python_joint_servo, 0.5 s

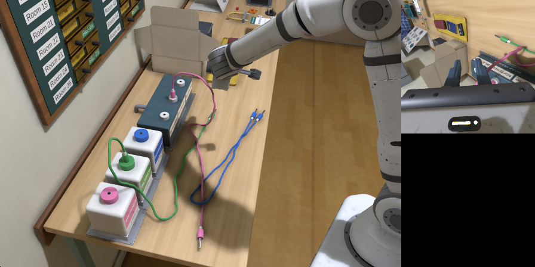R joints 5 23 111 -77 37 29, 637 -181 230, 43 -62 -66, -27 60 -75, 26. Torso joints 484. Camera 173 573 825, 42 -59 -69, -81 -59 1
arm.servo_j([0.087, 0.403, 1.939, -1.340, 0.642, 0.504])
arm.gripper.move(0.026)
torso.move(0.484)

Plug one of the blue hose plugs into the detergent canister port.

arm.servo_j([0.229, 0.420, 1.930, -1.056, 0.597, 0.855])
